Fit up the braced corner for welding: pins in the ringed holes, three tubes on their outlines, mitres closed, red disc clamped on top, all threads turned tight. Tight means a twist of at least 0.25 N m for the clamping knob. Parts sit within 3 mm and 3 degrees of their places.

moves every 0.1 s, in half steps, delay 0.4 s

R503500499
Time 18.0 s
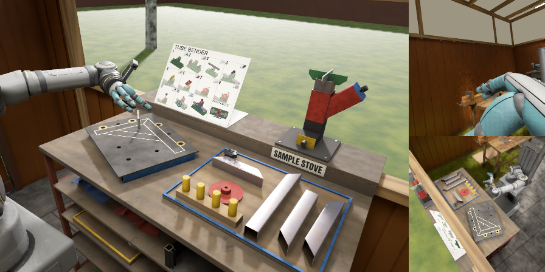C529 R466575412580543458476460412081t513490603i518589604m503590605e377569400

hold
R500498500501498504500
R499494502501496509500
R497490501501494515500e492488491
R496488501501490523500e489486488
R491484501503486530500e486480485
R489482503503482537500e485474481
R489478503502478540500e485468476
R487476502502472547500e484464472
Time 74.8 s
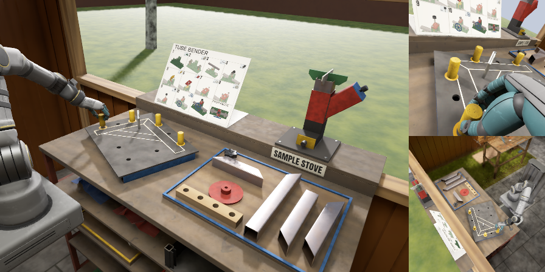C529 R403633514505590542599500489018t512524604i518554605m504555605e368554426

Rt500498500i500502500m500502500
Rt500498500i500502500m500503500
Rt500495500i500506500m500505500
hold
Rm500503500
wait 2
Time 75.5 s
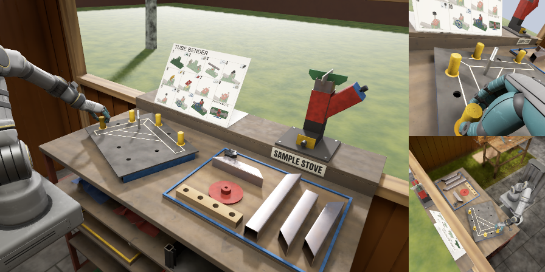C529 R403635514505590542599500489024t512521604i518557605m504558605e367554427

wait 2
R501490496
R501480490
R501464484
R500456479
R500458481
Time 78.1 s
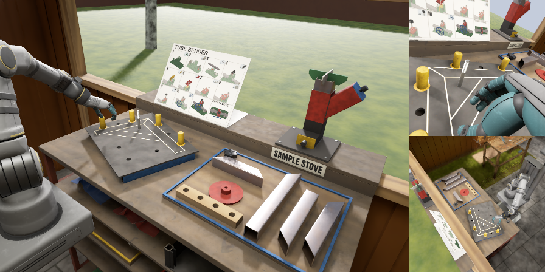C529 R418626498505590542599499489032t512517604i518562605m504562605e386550408

B500435501
B499439500
B499445500
B500454500
B501463500
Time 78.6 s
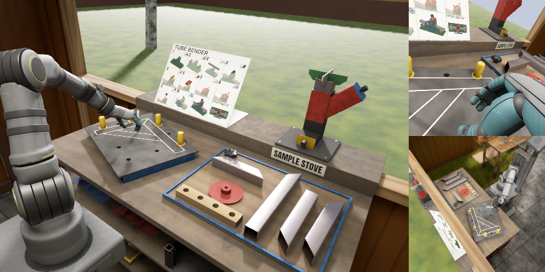C529 R446626477505590542599500489032t512517604i518562605m504562605e414550388

B500473500
B500484500
hold
hold
hold
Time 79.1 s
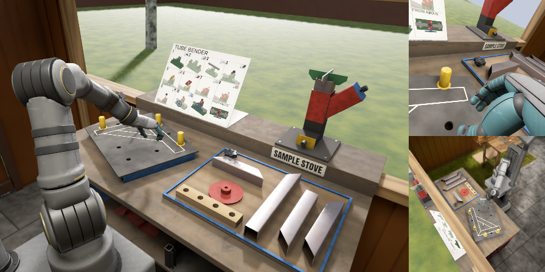C529 R465626463505590542599500489032t512517604i518562605m504562605e433550374

hold
hold
R513498492500502500500t501495500i500505500m500505500
R529496482500504500500t501491500i500509500m500509500
R555494465500508500500
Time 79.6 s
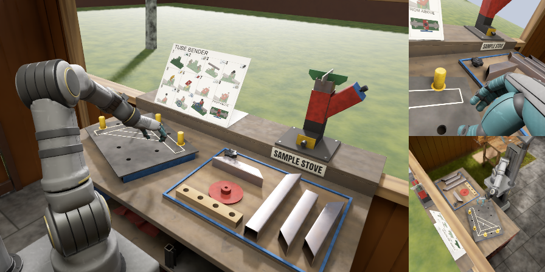C529 R465626463505590542599499489032t512517604i518562605m504562605e434550373

R574492452500512500500
R593490439501516498500
R601488434501518498500
R609490430501518498500
R609492430501518498500
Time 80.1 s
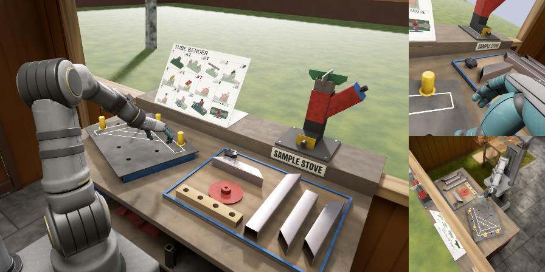C529 R474625457507590542599499484049t513509604i518570605m503570605e437548369

R609496430501518498500
R606498431501518498500
R608500432501518498500
R609500430499518497500
R609500430499518497500
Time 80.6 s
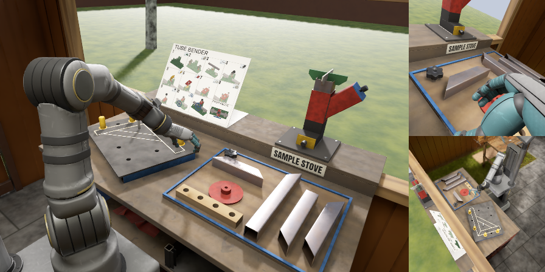C529 R499623441515590541596498470050t513508604i518571605m503571605e446545361

R606500431501518498500
R605506433501518498500
R605512433501518498500
R603524434501518496500
R600534436501518496500
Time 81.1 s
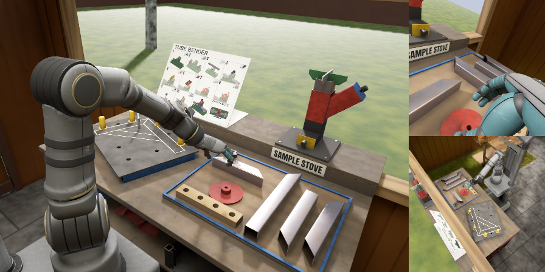C529 R524623424522590539590497457050t513508604i518571605m503571605e450544359

R593542439499516497500
R584542447499514497500
R563534459501510498500
R542524474501506498500
R521512486
